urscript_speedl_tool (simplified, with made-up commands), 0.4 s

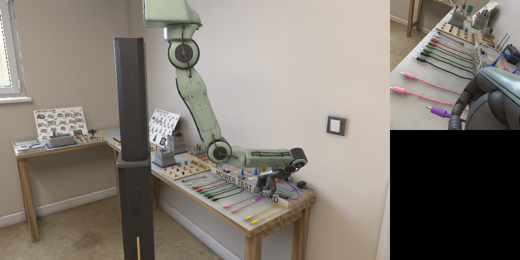R 322 615 1209, -19 98 -10, -42 1 91, 0, tips 23 46 129, 25 62 131, 8 54 77, -14 51 68. Base. Camera 671, 0 23 97, 100 0 0

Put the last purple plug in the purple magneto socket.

speedl(in_tool([-0.159, 0.022, -0.144, 0.06, -0.91, 0.11]), a=5)
rq_move(255)
set_thumb([0.003, 0.024, -0.020])
set_index([0.003, -0.021, -0.020])
set_middle([0.000, 0.000, 0.000])
set_ring([0.000, 0.000, 0.000])
set_base([0.000, 0.000, 0.000])
